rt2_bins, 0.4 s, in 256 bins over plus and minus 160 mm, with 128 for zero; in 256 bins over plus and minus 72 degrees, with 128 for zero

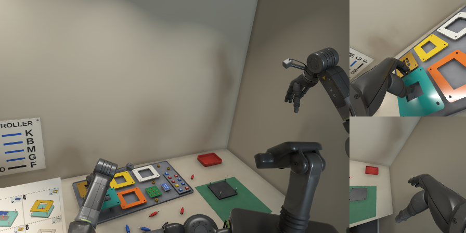R 545 -85 1293, 0 0 -100, 100 -1 0, 96, tips 15 -12 123, 21 106 124, 4 106 125, -13 107 122, -28 104 102. L 350 624 859, 3 1 -100, -79 -62 -3, 30, tips 15 -25 124, 24 -70 125, 6 -71 125, -10 -42 56, -22 -41 51. Base. Camera -459 280 1599, 92 8 -39, 14 -99 10

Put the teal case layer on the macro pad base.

0 128 128 128 128 128 128 0 128 128 128 128 128 128 128 128 128 128 128 128 128 128 128 160 66 138 128 128 127 213 128 128 128 128 128 128 128 128 128 128 128 128 128 128 128 128 128 128
